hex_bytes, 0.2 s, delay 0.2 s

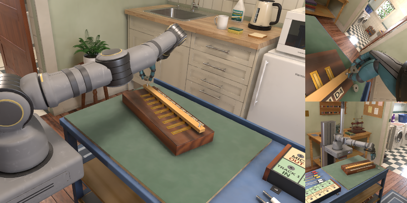R -3 425 947, -1 100 0, -80 -1 60, 19, tips 13 23 105, 21 54 106, 6 56 105. Base. Camera 540, 2 49 87, 100 -5 0

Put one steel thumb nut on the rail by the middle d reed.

8008008008038087F8F29800800800800800800800800800800800800
